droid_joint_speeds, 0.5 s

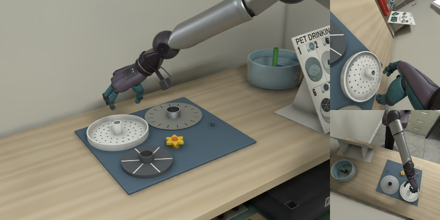R joints -5 76 34 51 -37 17 -44, 776 281 109, 45 -18 -88, 37 93 0, 61, tips 15 9 124, 23 85 126, 6 85 125, -10 40 66, -22 39 60. Torso joints 781. Base. Camera -167 859 636, 71 -54 -45, -63 -78 -5

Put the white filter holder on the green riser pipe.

[-0.08, 0.11, 0.00, -0.14, 0.00, 0.02, -0.02, 0.36, 0.000, 0.000, 0.000, 0.000, 0.000, 0.000, 0.000, 0.000, 0.000, 0.000, 0.000, 0.000, 0.000, 0.000, 0.000, 0.000, 0.000, 0.000, 0.000]
